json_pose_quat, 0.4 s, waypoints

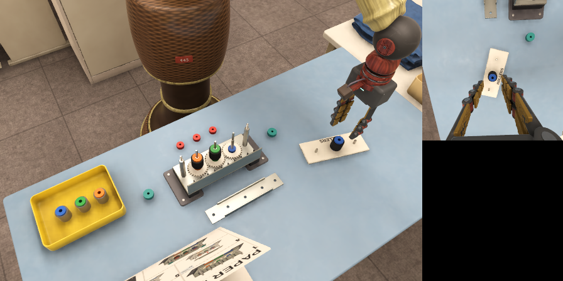R 616 409 117, 0 -1 -100, -92 -40 0, 46. Base. Camera 1100 -4 817, -56 6 -82, 12 99 0
{"arm": {"position": [0.616, 0.409, 0.117], "rotation": [0.004, 0.837, -0.547, 0.003], "gripper": 0.046}, "base": [0.000, 0.000, 0.000]}

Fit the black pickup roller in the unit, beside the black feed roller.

{"arm": {"position": [0.616, 0.410, 0.055], "rotation": [-0.001, 0.837, -0.547, 0.001]}}
